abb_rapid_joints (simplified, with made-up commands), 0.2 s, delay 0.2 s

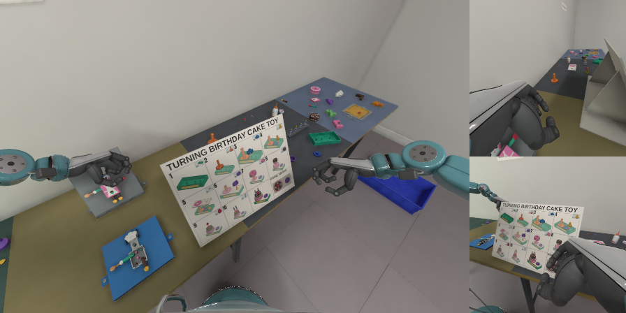R joints 40 72 -49 104 121 -52 -15, 401 -251 173, -37 53 -76, 82 57 0, 5, tips 18 32 106, 18 61 108, 6 43 74. L joints 17 80 -27 105 113 -37 0, 441 332 172, -10 -56 -82, -98 18 0, 6, tips 18 -32 106, 18 -62 108, 7 -43 74. Torso joints 330. Base. Head 0 48. Camera 140 0 604, 67 0 -74, 0 -100 0
T_ROB_R: MoveAbsJ [40.4,72.4,-49.0,103.6,121.4,-52.1,-15.4], v10, fine, tool0;
T_ROB_R: g_MoveTo 5.3;
T_ROB_R: Set_thumb [17.6,32.1,106.5];
T_ROB_R: Set_index [18.2,61.4,107.5];
T_ROB_R: Set_middle [6.4,43.3,74.1];
T_ROB_L: MoveAbsJ [17.1,80.3,-27.0,104.6,112.7,-37.3,-0.2], v10, fine, tool0;
T_ROB_L: g_MoveTo 5.7;
T_ROB_L: Set_thumb [17.9,-32.1,106.2];
T_ROB_L: Set_index [17.7,-62.3,108.2];
T_ROB_L: Set_middle [6.6,-43.4,73.7];
Set_torso [329.6];
Set_base [0.0,0.0,0.0];
Set_head [0.0,48.0];

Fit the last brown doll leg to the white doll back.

T_ROB_R: MoveAbsJ [40.4,72.6,-49.1,103.9,121.3,-51.9,-15.2], v300, fine, tool0;
T_ROB_R: Set_thumb [17.6,32.3,106.4];
T_ROB_R: Set_index [17.6,60.6,106.7];
T_ROB_R: Set_middle [6.4,43.5,73.5];
T_ROB_L: MoveAbsJ [16.7,80.6,-26.9,104.6,113.2,-37.1,-0.7], v400, fine, tool0;
T_ROB_L: Set_thumb [18.0,-32.2,106.2];
T_ROB_L: Set_index [17.6,-62.1,108.1];
T_ROB_L: Set_middle [6.6,-43.5,73.9];
Set_base [73.9,-90.3,-1.5];
Set_head [0.1,48.0];
